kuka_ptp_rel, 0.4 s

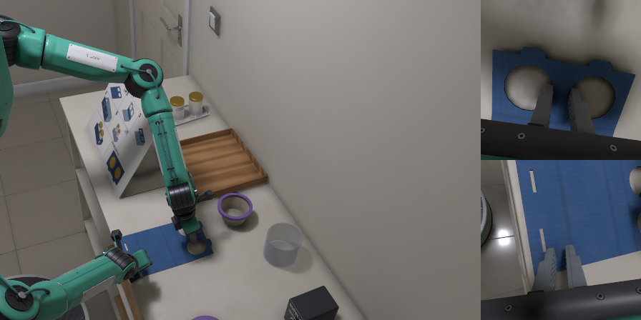R joints 63 26 -110 86 -104 24 -67, 526 3 20, 8 57 -82, 75 50 43, 13. L joints 72 21 -117 71 69 -54 -81, 646 165 14, 17 11 -98, 56 -83 0, 21. Torso joints 869. Base. Camera 844 -870 1318, -5 74 -67, 98 16 10

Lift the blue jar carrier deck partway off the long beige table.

R: GRIP(14.0)
L: PTP_REL {A1 -0.01, A2 -0.01, A3 0.09, A4 -0.06, A5 0.26, A6 -0.05, A7 -0.23}
L: GRIP(31.9)
